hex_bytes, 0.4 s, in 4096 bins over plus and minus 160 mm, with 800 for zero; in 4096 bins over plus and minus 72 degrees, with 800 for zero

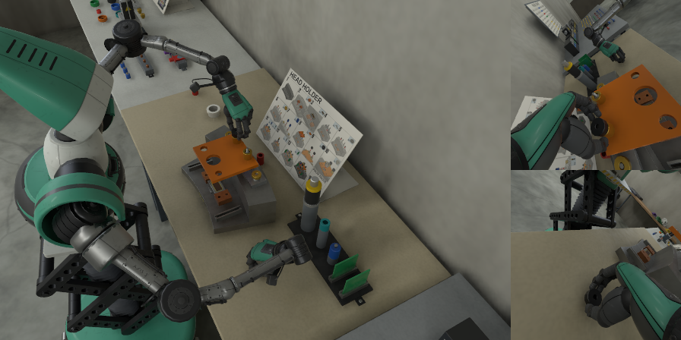R 11 1149 635, -1 100 1, -83 -1 56, 25, tips 15 27 124, 24 66 125, 7 67 125, -10 43 56, -22 42 51. L -68 946 1037, 1 100 2, -60 -1 80, 38, tips 16 -20 125, 24 -73 126, 6 -74 126, -9 -40 64, -22 -39 56. Base. Camera 1168, 0 74 67, 100 1 0

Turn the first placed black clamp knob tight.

800800800800800800E598008008008008008008008008008008008008008008008098078047F88003DEACC7EE7BE80080085380080084E80180180480E7F7800818800800800
